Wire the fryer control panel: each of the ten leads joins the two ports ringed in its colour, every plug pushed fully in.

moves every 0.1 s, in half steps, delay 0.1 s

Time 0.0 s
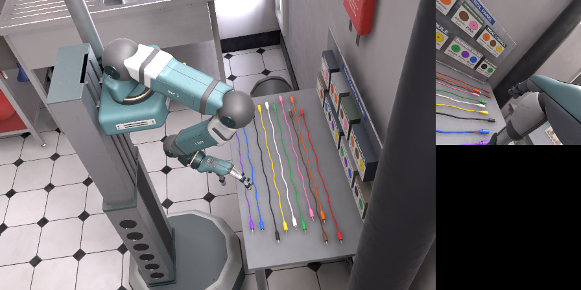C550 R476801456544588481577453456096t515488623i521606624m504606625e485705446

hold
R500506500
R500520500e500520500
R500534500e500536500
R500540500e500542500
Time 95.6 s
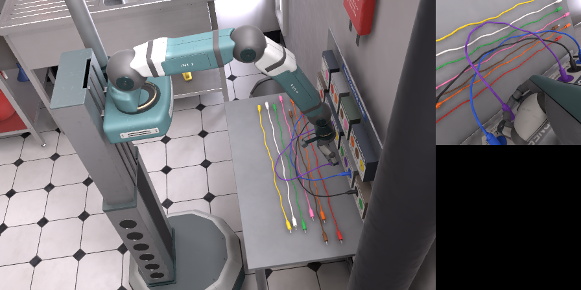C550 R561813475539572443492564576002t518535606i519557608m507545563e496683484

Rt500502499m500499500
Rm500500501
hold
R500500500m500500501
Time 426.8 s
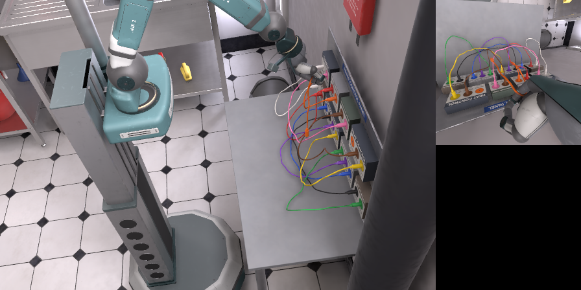C550 R547722482577546455492576564000t517542607i519552608m506545562e445617486

hold
hold
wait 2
R478510492500500504500
R454520482498502508500
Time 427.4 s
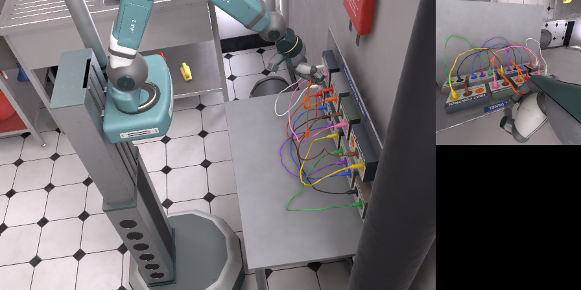C550 R547722482577546455492576564000t517542607i519552608m506545562e445617486

R442522476498502510500
R440524474498504510500
R440528474498504510500
R444530474498504510500
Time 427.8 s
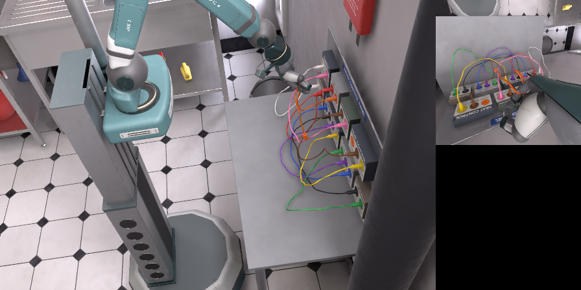C550 R534728477572551453487576563000t517542607i519552608m506545562e440615484

R448538472500506510500
R454544470500508508500
R464552468500508506500
R470556468500508504500
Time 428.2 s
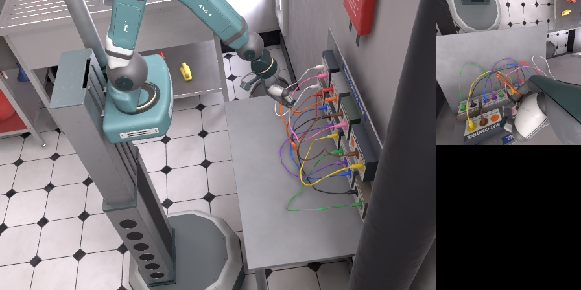C550 R523737471567555450485576564000t517542607i519552608m506545562e442615483

R474558468500508502500
R474558470500508500500
R476558470500508500500
R476560472500508502500
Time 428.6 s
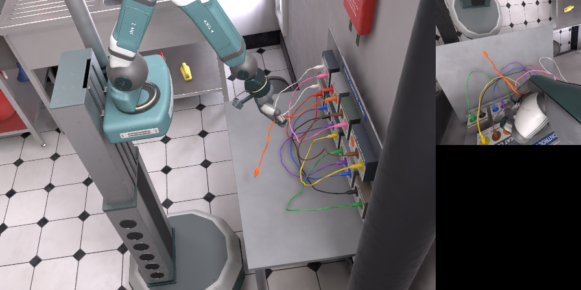C550 R518748465563556446488576564000t517542607i519552608m506545562e449618480

R478564478500508500500
R480566484502508500500
R486568496502506500500
R490568506504506498500
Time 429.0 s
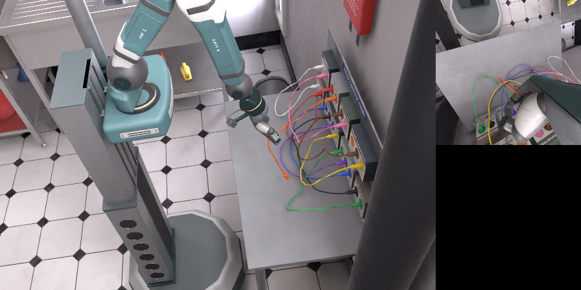C550 R513762460560556443492575565000t517542607i519552608m506545562e460626477

R490564520504504498500
R492560534506502498500
R494552546506500498500
R494544556508500498500
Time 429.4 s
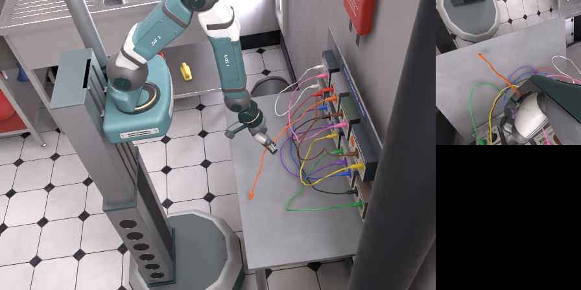C550 R511778465559557443495573568000t517542607i519552608m506545562e475639478

R494540562508498498500
R494540562508498498500
R494542560510502498500
R494542560512504500500
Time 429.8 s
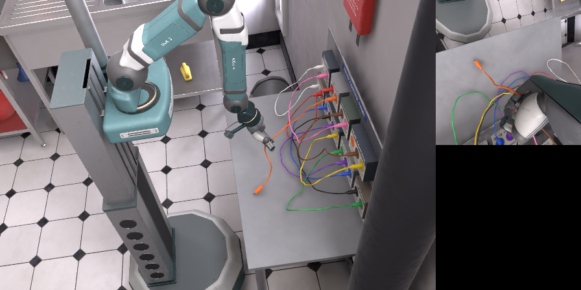C550 R510786475560559446496569572000t517542607i519552608m506545562e480645484

R492546556512508500500
R490550552514512500500
R490552552516516500500
R490552550516516502500t501505497
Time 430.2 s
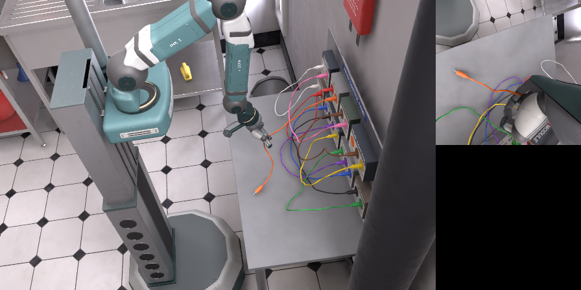C550 R508796487557564448501562578000t517542607i519552608m506545562e486655493

R490552548516518502500t500497503i499502502m500499503
R488552546518520502500t497482509i497519509m500498507
R484550542520526504500t496471510i496531509m500500508
R482548538520530506500t498473506i497531506m500501508
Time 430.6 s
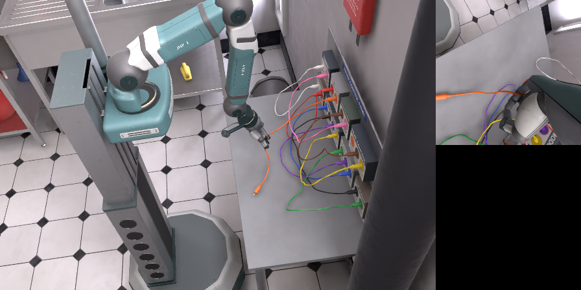C550 R506808497549571449512552584000t516537611i518557612m507543566e490666501

R484546534520530504500t500482502i499522501m500500507
R484544530520530504500i500507500m500500504
R484536526516524504500i500499500m500500501
R490526520512518504500t500499500
